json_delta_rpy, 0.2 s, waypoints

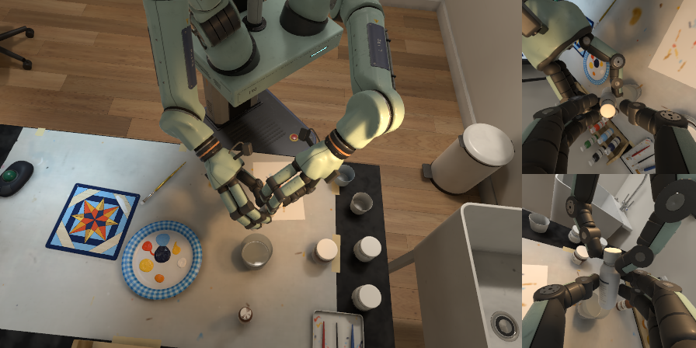R 571 -469 960, 86 13 -49, 42 -72 55, 26, tips 0 -24 176, 15 24 178, -15 24 178. L 583 -431 999, -12 -63 -77, 14 75 -64, 34, tips 0 29 176, 15 -28 178, -15 -28 178. Camera 766 -688 1693, -33 34 -88, 64 77 6

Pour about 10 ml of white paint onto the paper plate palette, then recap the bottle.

{"right": {"position": {"x": 0.0, "y": -0.2, "z": -0.1}, "rotation": {"roll": 0.1, "pitch": -0.1, "yaw": 0.0}, "grip": 0.07, "thumb": {"thumb_x": 0.0, "thumb_y": 28.4, "thumb_z": -12.8}, "index": {"index_x": 0.0, "index_y": -25.1, "index_z": -10.2}, "middle": {"middle_x": 0.0, "middle_y": -25.8, "middle_z": -10.1}}, "left": {"position": {"x": -0.1, "y": -0.2, "z": 0.3}, "rotation": {"roll": -0.1, "pitch": 0.1, "yaw": 0.1}, "grip": 0.20, "thumb": {"thumb_x": 0.0, "thumb_y": -3.0, "thumb_z": 0.0}, "index": {"index_x": 0.0, "index_y": 3.5, "index_z": 0.0}, "middle": {"middle_x": 0.0, "middle_y": 3.5, "middle_z": 0.0}}}
